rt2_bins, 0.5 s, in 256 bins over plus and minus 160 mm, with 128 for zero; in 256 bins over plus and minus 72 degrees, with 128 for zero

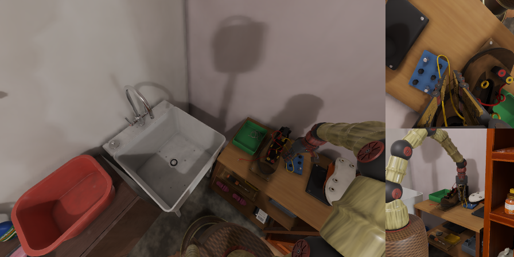R 651 6 72, 0 0 -100, -66 75 0, 17. Base. Head 39 54. Camera 36 237 841, 46 37 -81, 62 -78 0

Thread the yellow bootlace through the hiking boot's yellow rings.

0 129 128 124 128 128 128 222 128 128 128 128 128
